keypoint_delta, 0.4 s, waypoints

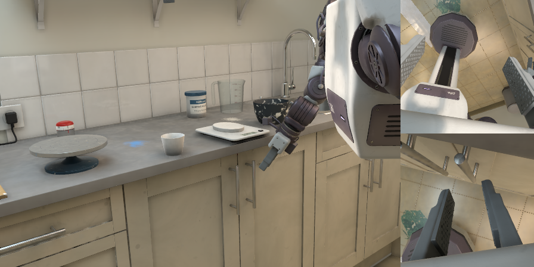R 188 407 1211, -50 83 24, 45 1 89, 36. L -68 -92 772, 0 100 0, 15 0 99, 104. Camera 1230, -1 23 97, 100 5 0

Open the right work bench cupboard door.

R467563516488492507494491514 L500500500500500500500500500
